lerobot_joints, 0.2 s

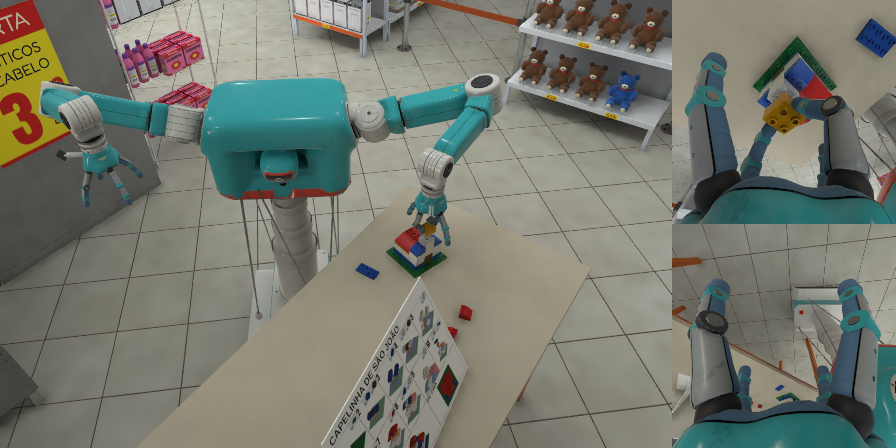R joints 127 102 -92 117 122 -105 -93, 327 -393 326, 0 0 -100, -70 71 0, 126, tips 0 -73 123, 72 0 123, 0 72 123, -72 0 123. L joints 68 107 -63 131 -77 79 -15, 324 413 144, 1 1 -100, 57 -82 0, 25, tips 0 20 122, 75 0 122, 0 -19 122, -75 0 122. Torso joints 345. Base. Camera 1315 167 1137, -71 -1 -70, 2 100 -3
{"right_j1.pos": 126.5, "right_j2.pos": 102.3, "right_j3.pos": -91.6, "right_j4.pos": 116.6, "right_j5.pos": 122.1, "right_j6.pos": -105.1, "right_j7.pos": -92.8, "right_grip.pos": 100, "right_thumb_x.pos": 0.0, "right_thumb_y.pos": -72.6, "right_thumb_z.pos": 123.2, "right_index_x.pos": 72.4, "right_index_y.pos": 0.0, "right_index_z.pos": 123.3, "right_middle_x.pos": 0.0, "right_middle_y.pos": 72.4, "right_middle_z.pos": 123.3, "right_ring_x.pos": -72.4, "right_ring_y.pos": 0.0, "right_ring_z.pos": 123.3, "left_j1.pos": 67.5, "left_j2.pos": 107.3, "left_j3.pos": -62.9, "left_j4.pos": 131.0, "left_j5.pos": -77.1, "left_j6.pos": 79.2, "left_j7.pos": -14.5, "left_grip.pos": 20, "left_thumb_x.pos": 0.0, "left_thumb_y.pos": 19.6, "left_thumb_z.pos": 122.1, "left_index_x.pos": 75.2, "left_index_y.pos": 0.0, "left_index_z.pos": 122.1, "left_middle_x.pos": 0.0, "left_middle_y.pos": -18.7, "left_middle_z.pos": 122.2, "left_ring_x.pos": -75.3, "left_ring_y.pos": 0.0, "left_ring_z.pos": 121.9, "t1.pos": 345.0, "forward.pos": 0.0, "left.pos": 0.0, "turn_left.pos": 0.0}

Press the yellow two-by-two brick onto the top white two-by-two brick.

{"right_j1.pos": 126.5, "right_j2.pos": 102.3, "right_j3.pos": -91.6, "right_j4.pos": 116.6, "right_j5.pos": 122.1, "right_j6.pos": -105.1, "right_j7.pos": -92.8, "right_grip.pos": 100, "right_thumb_x.pos": 0.0, "right_thumb_y.pos": -72.5, "right_thumb_z.pos": 123.2, "right_index_x.pos": 72.3, "right_index_y.pos": 0.0, "right_index_z.pos": 123.3, "right_middle_x.pos": 0.0, "right_middle_y.pos": 72.3, "right_middle_z.pos": 123.3, "right_ring_x.pos": -72.3, "right_ring_y.pos": 0.0, "right_ring_z.pos": 123.3, "left_j1.pos": 66.1, "left_j2.pos": 107.1, "left_j3.pos": -63.8, "left_j4.pos": 131.2, "left_j5.pos": -78.5, "left_j6.pos": 77.1, "left_j7.pos": -14.6, "left_grip.pos": 8, "left_thumb_x.pos": 0.0, "left_thumb_y.pos": -5.2, "left_thumb_z.pos": 105.9, "left_index_x.pos": 75.0, "left_index_y.pos": 0.0, "left_index_z.pos": 122.2, "left_middle_x.pos": 0.0, "left_middle_y.pos": 15.8, "left_middle_z.pos": 95.9, "left_ring_x.pos": -74.9, "left_ring_y.pos": 0.0, "left_ring_z.pos": 122.1, "t1.pos": 344.9, "forward.pos": 0.3, "left.pos": 0.0, "turn_left.pos": 0.0}
